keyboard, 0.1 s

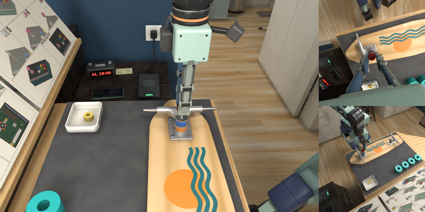R 53 343 428, 0 100 0, 6 0 -100, 25. Base. Camera 466, 0 64 77, 100 0 0

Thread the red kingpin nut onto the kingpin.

> f2 q1 x7
